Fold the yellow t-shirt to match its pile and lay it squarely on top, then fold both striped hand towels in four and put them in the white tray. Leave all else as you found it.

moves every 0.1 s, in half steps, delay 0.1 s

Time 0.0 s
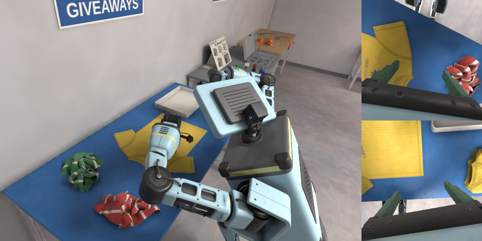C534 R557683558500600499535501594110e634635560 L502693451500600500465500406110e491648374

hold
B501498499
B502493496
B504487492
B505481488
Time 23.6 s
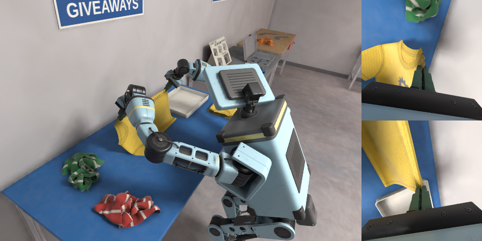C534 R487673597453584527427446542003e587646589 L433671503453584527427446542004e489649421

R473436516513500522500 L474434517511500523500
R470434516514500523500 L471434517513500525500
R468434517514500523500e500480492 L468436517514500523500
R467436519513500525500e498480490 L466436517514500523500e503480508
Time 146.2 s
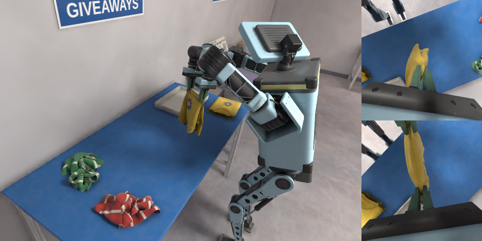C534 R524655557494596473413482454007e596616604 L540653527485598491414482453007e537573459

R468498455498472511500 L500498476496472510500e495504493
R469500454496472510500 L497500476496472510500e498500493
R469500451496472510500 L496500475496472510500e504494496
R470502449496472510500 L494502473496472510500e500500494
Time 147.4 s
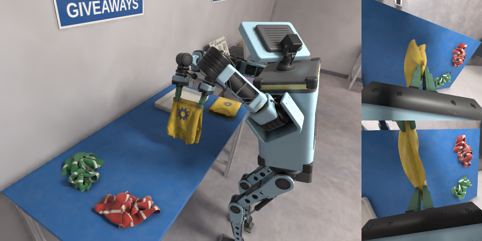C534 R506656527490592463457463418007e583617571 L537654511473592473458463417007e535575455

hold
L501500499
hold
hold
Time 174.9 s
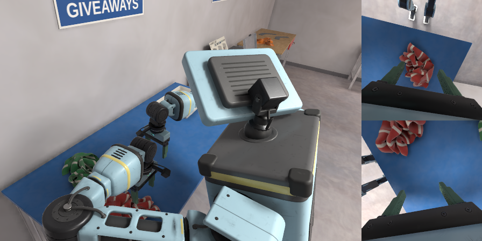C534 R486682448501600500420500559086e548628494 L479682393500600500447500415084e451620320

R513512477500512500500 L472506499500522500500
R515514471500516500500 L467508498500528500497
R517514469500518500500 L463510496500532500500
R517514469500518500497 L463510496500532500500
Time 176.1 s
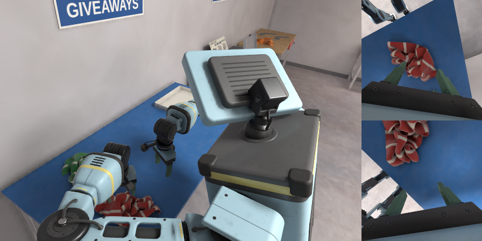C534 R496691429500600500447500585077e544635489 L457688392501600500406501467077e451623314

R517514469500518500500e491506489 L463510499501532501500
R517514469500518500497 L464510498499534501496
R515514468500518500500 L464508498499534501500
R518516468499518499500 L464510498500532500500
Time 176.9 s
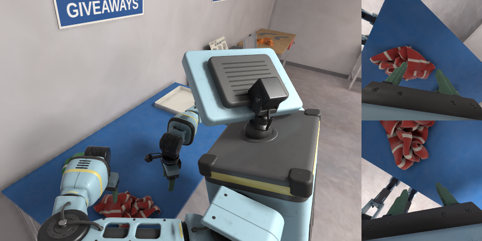C534 R503697416500600500471500596071e539641483 L441691391500600500401500515073e451625314

R513512474499514501500 L470508497500526500500
R512508478500512500500 L477504498501520501500
R508506485500508500500 L484504499501512501500
R504504493500504500500 L490502499500508500500
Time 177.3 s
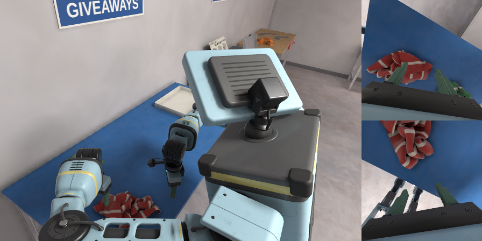C534 R506699411500600500480500598071e538643481 L436693390500600500405500531070e451626315

L494502500
hold
R500500500 L500500500
hold
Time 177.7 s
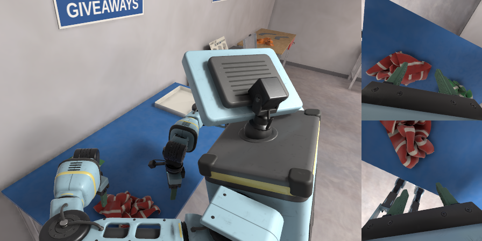C534 R506699410500600500482500598071e537643481 L435693390500600500406500534070e451626315

hold
R500500500500502500500 L500500500500502500500
R499500499500506500497 L501500501500506500497
R499500499500510500500 L502500504499514499500
R498500496501514501500 L503500505499520499500
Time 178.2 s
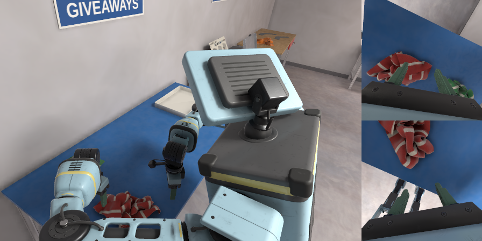C534 R506700410500600500485500599068e537643480 L435693391500600500407500537067e451626315

R497500495501518501500 L505500507500526497500e499494510
R495502493501522501497 L506502508498532496497
R496502496503524503500 L505500510498536496500
R496502496504524501500 L506500511498536496500
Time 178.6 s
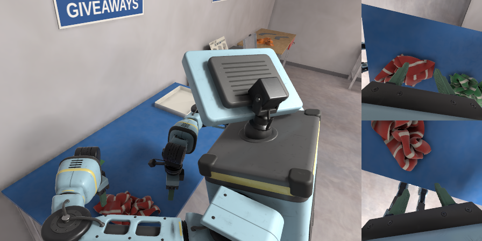C534 R505700409499600501499499600065e536644479 L436693392503600498417503556064e451626317

R494502495503524503500e491498489 L506500508498534496500
R493504493503526503496 L506502508498534496496
R493504496501526501500 L506502508500534497500
R493504496501524501500 L508502509500532497500
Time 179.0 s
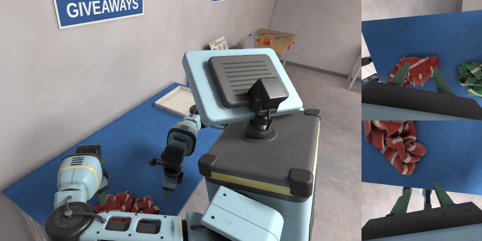C534 R504700408498600505520496598061e534645476 L437694394505600496437506577060e451627321

R494502495503524503500 L508502509501532496500
R493504493502524504496 L506502508500532494496
R491504495502524504500 L507504507498532496500
R493504496500524503500 L507504507501532496500e501496511
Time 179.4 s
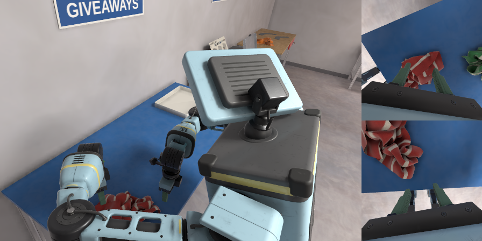C534 R502701407497600506535495593057e534646475 L438694396507600495455508589056e451627323

R493504496500524503500 L506502508501530496500
R491504495503522503496 L506500508501530496497
R491506495503522503500 L509504508501530496500
R491506495502524504500 L509506505501530496500
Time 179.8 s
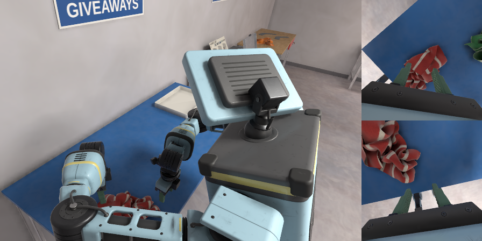C534 R501702406497600508551494586053e533648472 L440695398509599494477508597053e452627326

R491506495500524503500 L509506505501532496500
R490508496500524503495 L512506505501532493497
R490510496502524504500 L513508504501532493500
R490510496502524504500 L513510504503532494500
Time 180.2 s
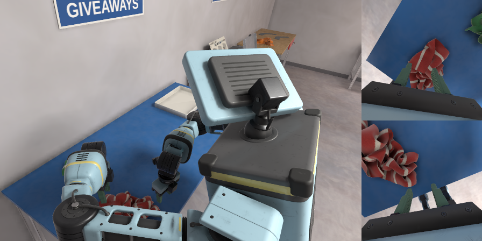C534 R499704405496599510566495575048e532650470 L442696399511599492500508600050e452629327

R488508495502524504500e494504489 L516510503503534494500
R487510496502524504496e494502489 L516512503503534494497
R487510496503524505500 L516514503501534493500
R487512496503526505500 L516514501501532493500
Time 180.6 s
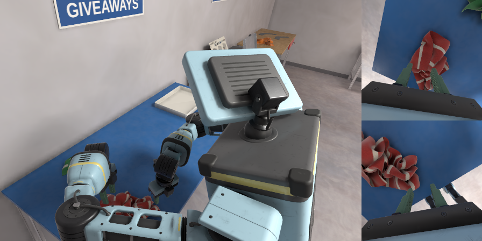C534 R496706404495599513580497560044e531652467 L446699399514599490529505596047e452631329

R486512495500526506500 L517514502504532493500e500504506
R486512495500524506497 L517512502504534493500
R489510498502520504500 L516510501503530494500
R491508498502516504500 L513510501501522496497
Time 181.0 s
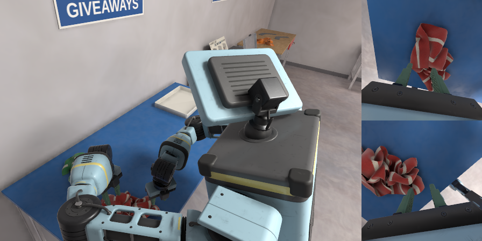C534 R493708403493599515589499546041e530654465 L449701400516598489549502587047e452632330

R493506499500510503500 L508508500501514496497
R496504499500506500500 L503504500501508499500
R499502499500504500500 L500502500500504500500
hold
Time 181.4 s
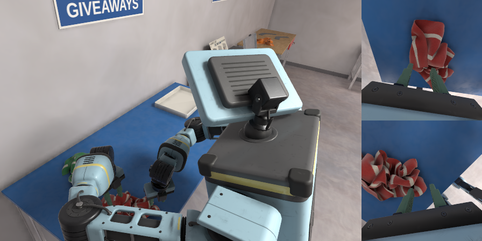C534 R492709403494599516592500540041e530655463 L451702400517598488557500582044e453633330

hold
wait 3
R503502497500496500497 L503502497
R505508494499492499491 L508506494
R508516488496488499500 L514514491
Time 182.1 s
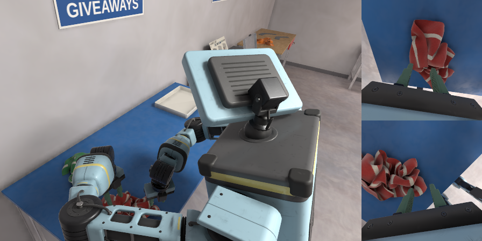C534 R492710403493599516592500540040e530655463 L451703399517598488557500582044e453633331

R508524485494488497500 L516520491
R507528490496492499500 L514522491
R501530496 L508522494
R499532501 L505520497
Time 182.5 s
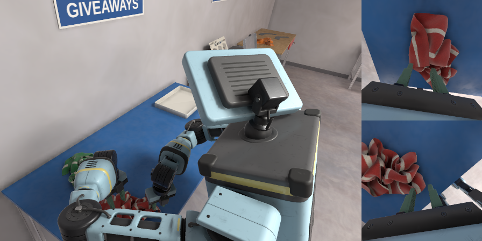C534 R494715400493599512588500547032e532659463 L454707397517598488557500582044e453636328

R499532501 L504518498
R499532501e503508497 L503518500
R499534501e501506496 L501518499
R499526501 L500514500
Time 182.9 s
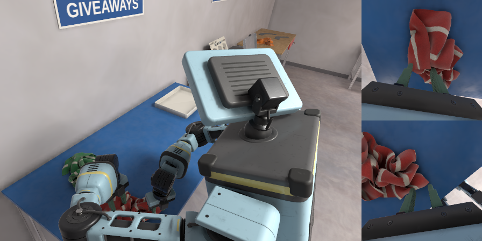C534 R493722400493599512588500547032e532661462 L455711397517598488557500582044e453638329

R500516500 L500508500
R499508501
hold
hold
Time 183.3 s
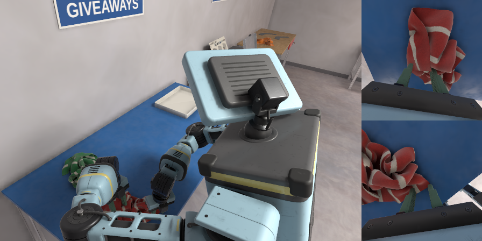C534 R493725400493599512588500547032e533662462 L455713397517598488557500582044e453638329

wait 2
R500500500500500500495 L499500501500500500494
R500500500500500500490 L500500503500500500489
L502500504
R499500501500500500497 L502500504500500500494
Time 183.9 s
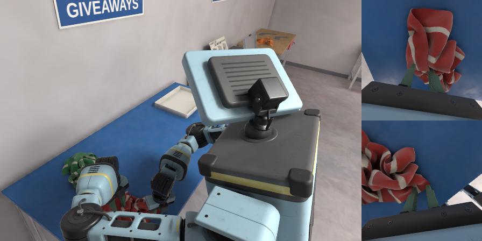C534 R493725401493599512588500547022e533662462 L455713397517598488557500582033e453638329

hold
R500500503500500500496 L500500503500500500493
L500500503
R499500501500500500497 L502500504500500500495
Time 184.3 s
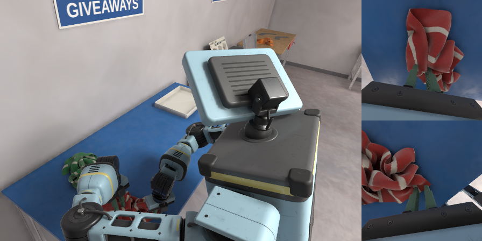C534 R493725401493599512588500547015e533662462 L455713398517598488557500582020e453639330

hold
R500502500500500500497 L500502503500500500495
L500502503
R501502501500500500497 L502500504500500500497
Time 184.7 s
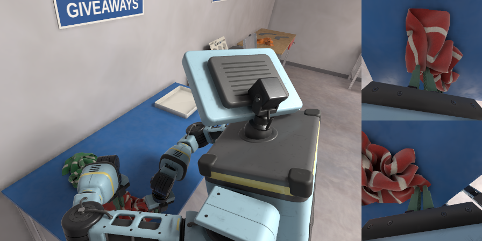C534 R493726401493599512588500547008e533662462 L455713399517598488557500582010e454639331

R500500503
L500500503500500500495
R499500501 L500500503
L502500504
